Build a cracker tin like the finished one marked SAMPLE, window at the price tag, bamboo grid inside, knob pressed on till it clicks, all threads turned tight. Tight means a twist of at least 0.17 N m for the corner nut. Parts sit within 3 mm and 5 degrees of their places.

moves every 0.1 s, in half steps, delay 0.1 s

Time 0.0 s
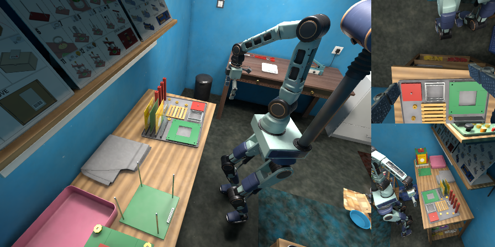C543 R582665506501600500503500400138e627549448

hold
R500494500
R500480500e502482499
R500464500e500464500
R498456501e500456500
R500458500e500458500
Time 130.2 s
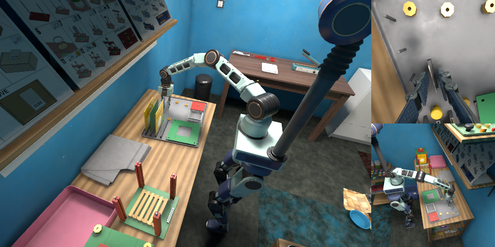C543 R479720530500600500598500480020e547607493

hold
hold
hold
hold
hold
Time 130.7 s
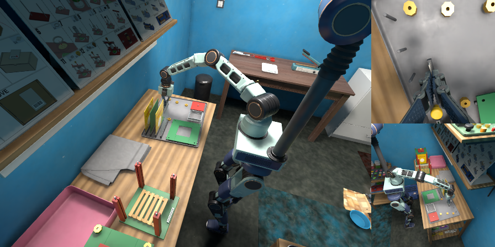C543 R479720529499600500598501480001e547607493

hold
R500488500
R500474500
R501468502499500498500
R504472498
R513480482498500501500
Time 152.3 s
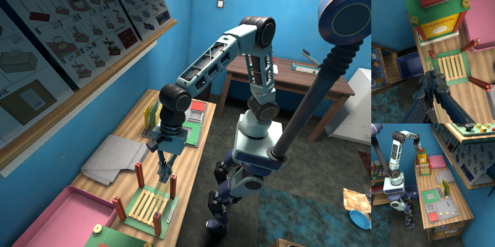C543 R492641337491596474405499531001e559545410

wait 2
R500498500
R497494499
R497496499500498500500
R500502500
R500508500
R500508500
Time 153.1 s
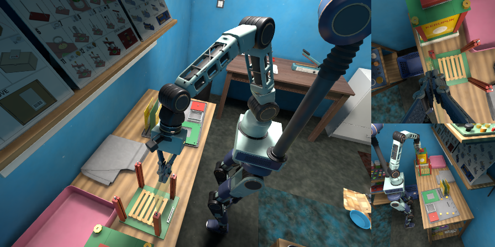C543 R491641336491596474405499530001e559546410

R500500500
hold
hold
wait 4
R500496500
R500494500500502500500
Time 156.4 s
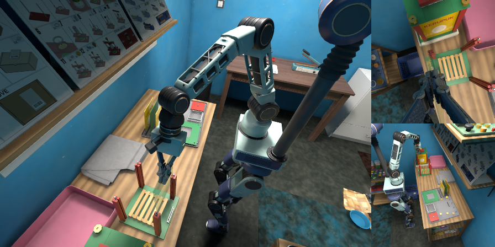C543 R491643337491596474405500533001e558546410

R503514505497500504500
R505530509494500506500
R506554511492500507500
R504576512494500506500
R504594507
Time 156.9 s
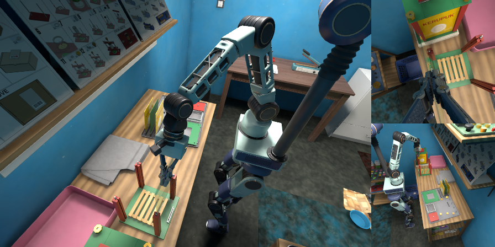C543 R492655339487594470405497532001e558546411

R500600504
R499604503
R499602503
R501596502
R501580502
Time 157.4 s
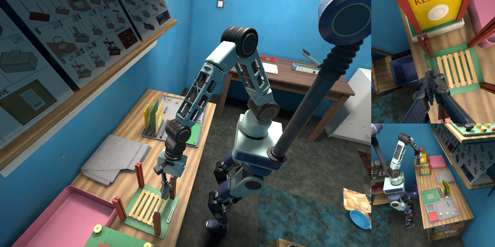C543 R492683339487594469405497532001e544555406

R501554502
R499528503
R499510503
hold
hold
R500500500500500500500
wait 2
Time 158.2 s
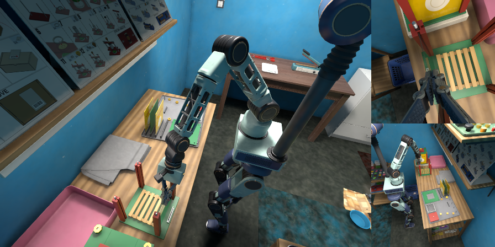C543 R492690339487594469405498532001e540559404

hold
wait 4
R500500500500500500512
hold
hold
hold
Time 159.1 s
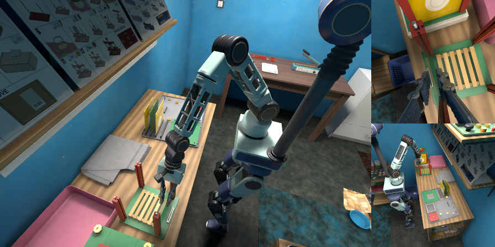C543 R492690339487594469405498532018e540559404

hold
hold
R501486502
R501468502
R501440502
R500420504
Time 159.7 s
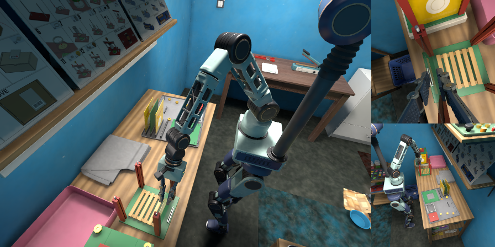C543 R492683339487594469405498533018e544555406

R501414527501498502500
R500424555
R497436583500496500500
R495448605500496500503
R492466616502496499503
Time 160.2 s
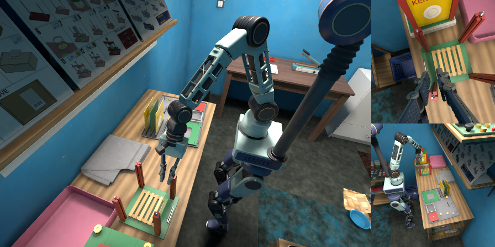C543 R492663356486594469405496531020e559545418

R486484617502494499500
R477506617500494500500
R471522618500494500500
R464532619e473518555
R462536614500496500500
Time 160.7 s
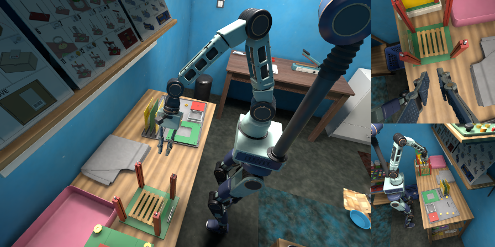C543 R486665389488594468403497526021e560545432

R460542615
R459544613501498502500
R458546611503498501500
R458546611503498501500
R457546610501498502500
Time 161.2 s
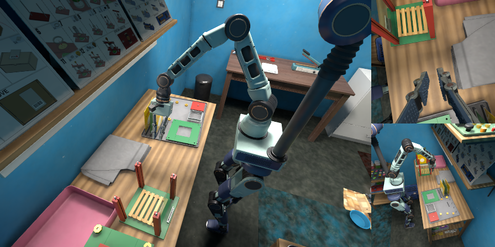C543 R475677420489594468403497523021e549555448

R459544609501498502500
R461544605501498502500e470554562
R464538594
R474528569
R483518541
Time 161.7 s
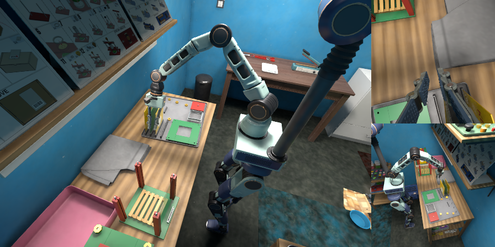C543 R466688446490594467402496521021e542568462

R493508517
R498502505500498500500
hold
hold
R511506508502502504508
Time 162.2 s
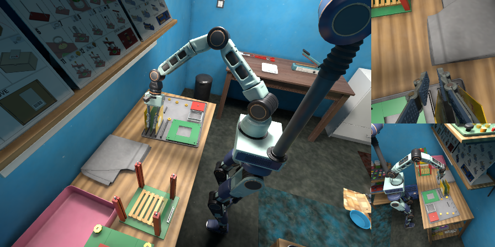C543 R465689448490594467402496520021e541570463

R524512519
R527510538502500504500
R523508556
R519504574501500502500
R515502583
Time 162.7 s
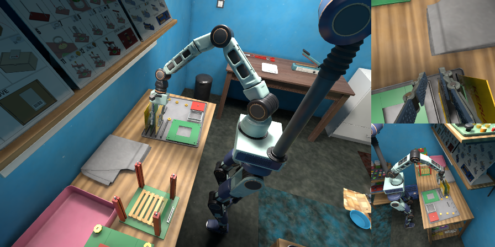C543 R471691460487594468402493521029e546569469

R514500585
R513500579
R510500561
R507502537e509512520
R502500517
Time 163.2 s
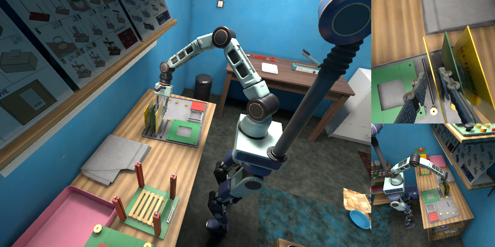C543 R474691478487594468402493520029e549573476

hold
hold
R499500498500500500471
hold
hold
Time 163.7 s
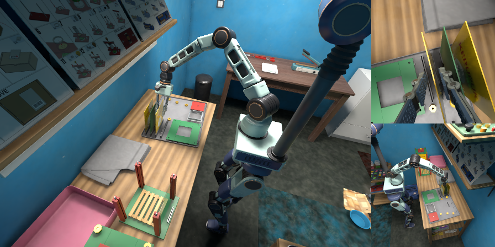C543 R474691479487594468402493520022e550574477

hold
hold
hold
hold
hold
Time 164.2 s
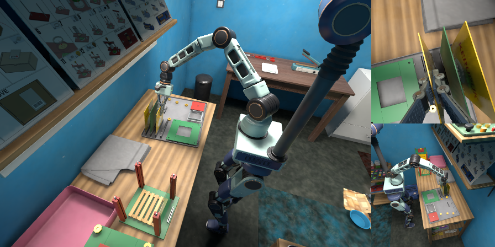C543 R474691479487594468402493520001e550574477

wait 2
R500488500
R502476499
R502468499
R503468496500498500500
R503470480502490499500
R506470456504482500500
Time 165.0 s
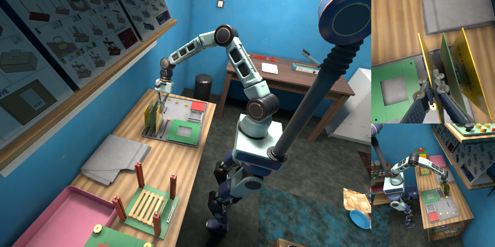C543 R475685478487594468402493519001e552569474

R507458421510470501500
R509444395512458501500
R510436383511452499500
R511436381509450500500
R512436384508450498500e507468446
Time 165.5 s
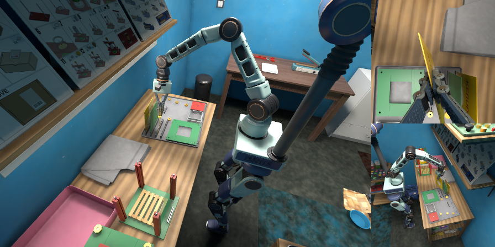C543 R477671453497597474402493484001e553557458

R512436382508448498500e505476450
R512436382505450497500e499482453
R512436382503452496500
R512436384502450495500
R512438382502450495500
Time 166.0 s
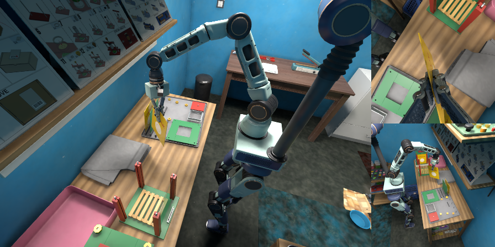C543 R480654421510598482420497440001e552552444

R512438382499450494500
R511438385499450494500
R509442391497454495500
R509446399496458493500
R508460427496470493500e466520475
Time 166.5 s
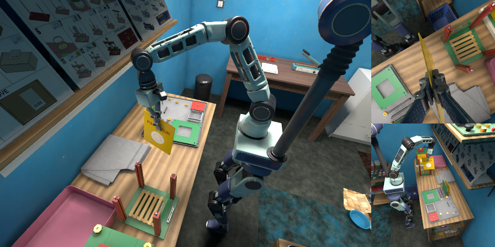C543 R482637390522597490456501410001e544555432

R505474454498482496500e478514485
R503488480497492499500
hold
hold
hold
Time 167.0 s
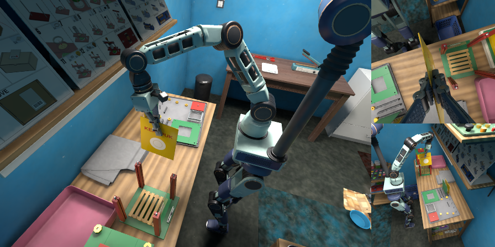C543 R483632381526596491468500405001e541557430

R498502488
R498504471
R497506449
R496510434
R496514443
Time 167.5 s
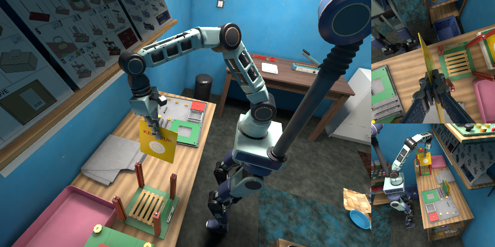C543 R483633373526596491467500405001e537559425

R498518462
R500516484
R502512495
R500506500
hold
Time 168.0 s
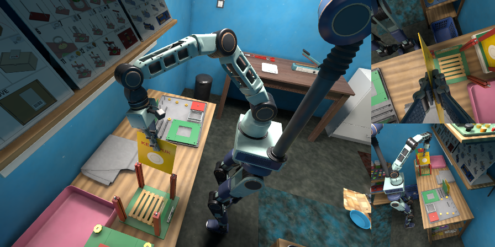C543 R482638366526596491467500405001e535561422

hold
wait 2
R500502500
R500508500500498500500
R500510500
R500510500
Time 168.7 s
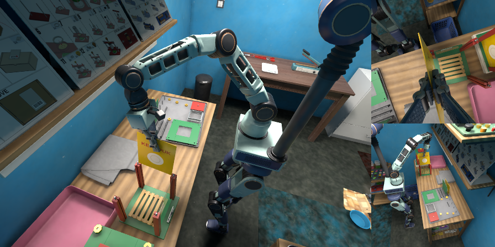C543 R482639366526596492468500405001e535562422

R502510499
R504508500
R503508501
R500508500
R500510500
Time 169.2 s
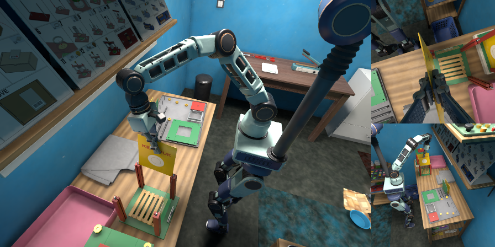C543 R483642366526596492468500405001e534562423

R500508500
R500504500
hold
hold
hold
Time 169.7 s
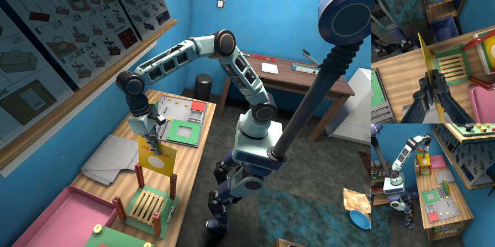C543 R483643366526596492468500405001e534562423

R496512502498500496500
R491530505498500492500
R485556506497502490500e464538508
R487576505498502492500e462544509
R493592504498500496500
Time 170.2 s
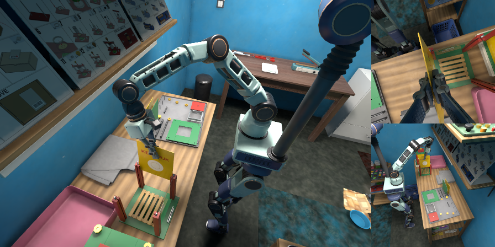C543 R480655367532594490468501405001e527570424

R499602503
R501604502
R501604502
R499594503
R499580503e476538502
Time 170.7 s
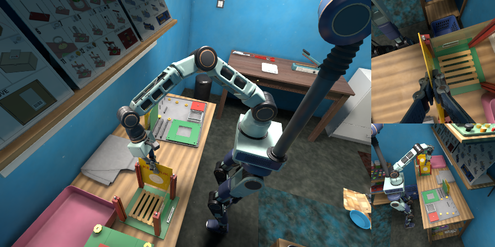C543 R480682367533594489468500405001e520580423

R499554503
R501528502
R501510502
hold
hold
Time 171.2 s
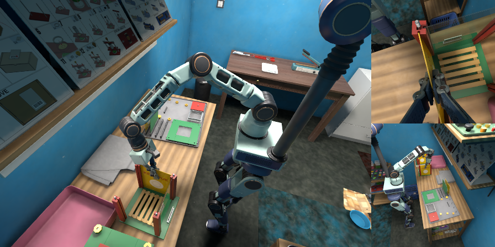C543 R480690367532594489468500405001e517584424

R500500500500500500500
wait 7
R500500500500500500512
hold
hold
hold
hold
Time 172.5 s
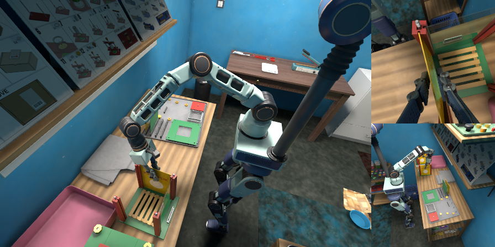C543 R480690367533594489468500405018e518584424

hold
R500486500
R501466502500502500500
R501436502
R498416501501506502500
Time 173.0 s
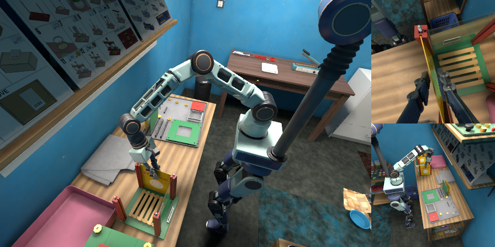C543 R480682367532594489467500405018e520580424

R476422506505526504500
R458444523506544506503
R462472559506544506500
R482492596505532504500e528472556
R498504619502520504500
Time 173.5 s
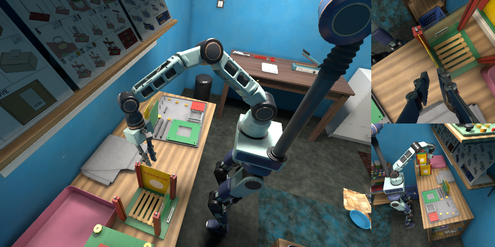C543 R473670379523596485440502420021e528570431

R505510631501514502500
R503512632501518502500
R496514632502528504500
R482520630500546504500
R468526626500562504500e523502556
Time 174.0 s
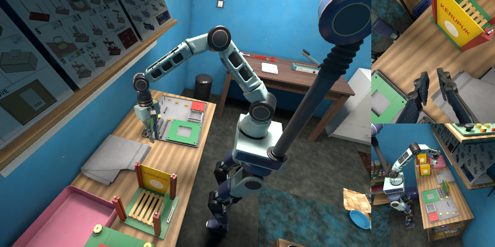C543 R473673415515597480421499439021e537564447

R457538619497574504500
R450548609493580504500
R447554599489578501500
R449552591488572499500
R462542568491554500500
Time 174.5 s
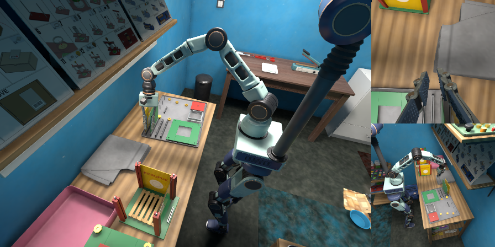C543 R460686445495595469400496506021e537572461

R476526540494532501500
R489510517498514501500
R496502505
R499500498501500502500
hold
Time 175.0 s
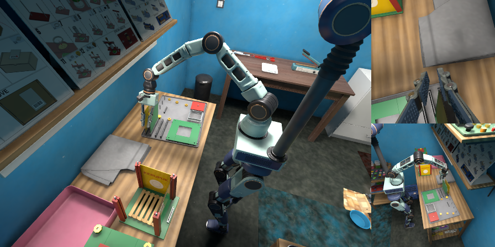C543 R457689450490594467402496521021e536575464

hold
R508504511
R519510526499500498500
R521510548
R518506563e515512533
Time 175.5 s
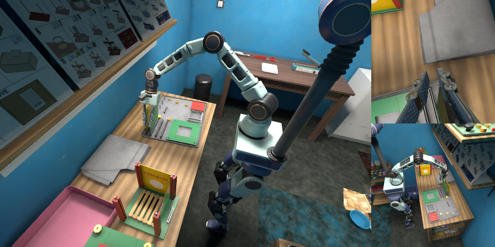C543 R460691456490594467402497521021e538576467

R515502574e517514536
R514500581e515516533
R514500581e513518529
R513500575e512518527
R509500554e509514520
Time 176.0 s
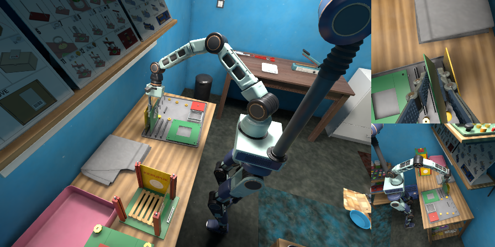C543 R464691476490594467402497521021e542581476

R505500534
R503502514
hold
hold
R497500499503500501479
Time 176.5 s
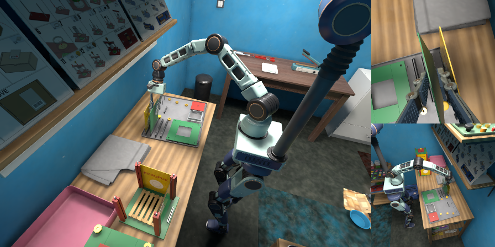C543 R465691481490594467402497521021e543582478

hold
R500500500500500500500
hold
hold
hold
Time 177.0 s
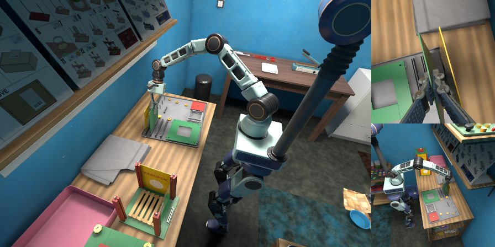C543 R465691481490594467402497521001e543582477

R502486499
R502474499
R502468499
R501468497
R504470482
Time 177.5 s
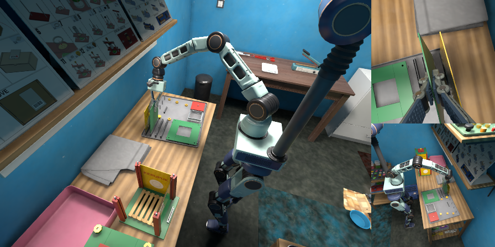C543 R465685481490594467402497521001e544578476

R508472459
R512460430501500497500
R517448405501502497500
R522440390
R523438387501502497500e533436443
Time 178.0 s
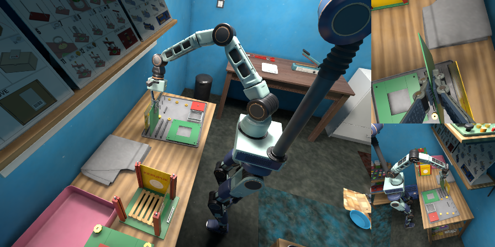C543 R469674460490594468402497522001e549564464

R521438391501502497500
R520438389501502497500
R518436390
R515434389499502498500
R514434392499502498500
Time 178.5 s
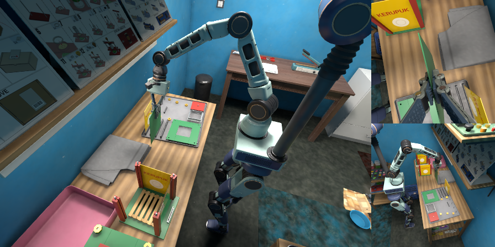C543 R474656430490595470403498525001e558550447

R513432393501502497500
R509432391501502497500
R505436391502504499500
R499446389e506492465
R496456388499502498500
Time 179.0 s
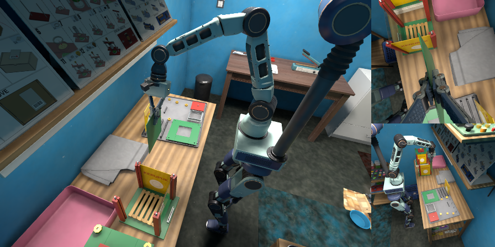C543 R475639400491596473404498527001e563544433

R490466385499504498500
R485476379499504498500
R481484376502502499500
R477490378502502499500
R478494384500504500500
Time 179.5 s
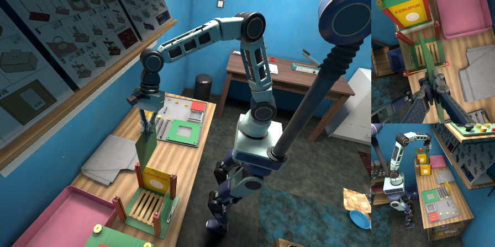C543 R471633368492596475405500530001e553548423

R481496394498504501500e454528461
R487496425
R491496455498502501500
R494498481
R497498495500500500500
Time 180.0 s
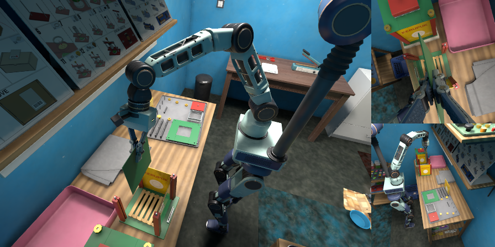C543 R467633349491596475405500532001e545553415

hold
hold
R479502502
R454504504499500503500
R433510507
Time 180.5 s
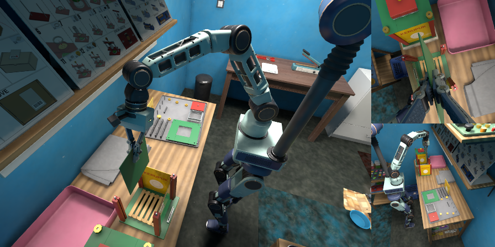C543 R462633350491596475405499532001e542556415

R430514508
R455518506
R483518502499502503500
R500508500
hold
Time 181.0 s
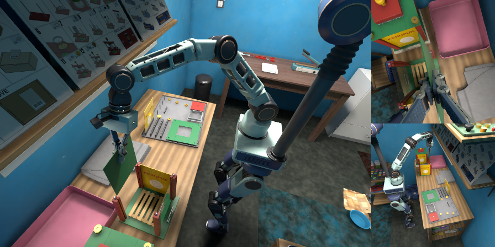C543 R452637351490596474406499533001e535562413

hold
hold
R502500499
R502504499
R499508498
R500510500
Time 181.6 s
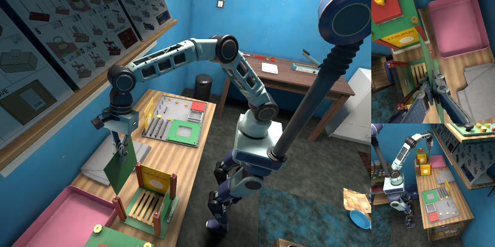C543 R452638351490596474406499533001e534562413

R500510500
R499508498
R499508498
R501510497
R501510497
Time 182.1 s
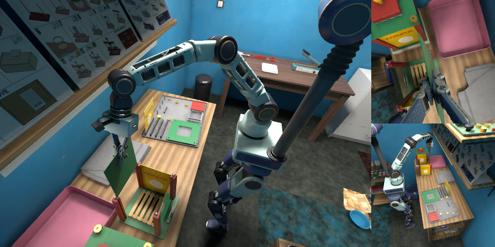C543 R452641350490596474406499533001e534563413

R500498500
hold
hold
hold
hold
